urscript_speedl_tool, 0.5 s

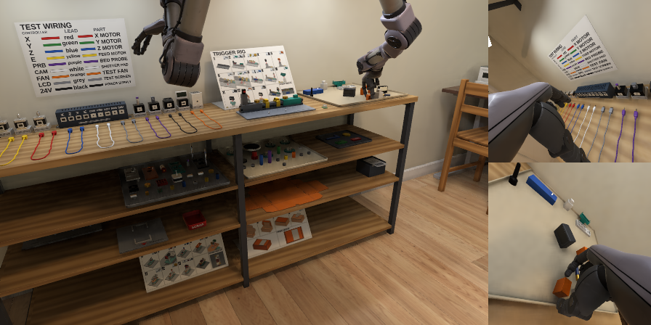R 605 357 1608, 20 98 0, -4 1 100, 25, tips 15 18 124, 23 74 126, 5 43 74, -11 40 66, -27 38 59. L -338 96 1269, -26 97 2, 93 25 -27, 96, tips 15 12 123, 26 -105 124, 5 -106 125, -16 -106 122, -40 -102 103. Base. Camera 1236, -2 39 92, 100 5 0

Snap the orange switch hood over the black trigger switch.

speedl(in_tool([0.000, -0.001, 0.000, 0.01, -0.01, 0.13]), a=5) # right
rq_move(255) # right
set_thumb([0.000, 0.029, 0.000]) # right
set_index([-0.002, -0.022, 0.000]) # right
set_middle([0.000, 0.000, 0.000]) # right
set_ring([0.000, 0.000, 0.000]) # right
set_little([0.000, 0.000, 0.000]) # right
speedl(in_tool([0.000, 0.000, 0.000, 0.00, 0.00, 0.00]), a=5) # left
rq_move(0) # left
set_thumb([0.000, 0.000, 0.000]) # left
set_index([0.000, 0.000, 0.000]) # left
set_middle([0.000, 0.000, 0.000]) # left
set_ring([0.000, 0.000, 0.000]) # left
set_little([0.000, 0.000, 0.000]) # left
set_base([0.000, 0.000, 0.000])
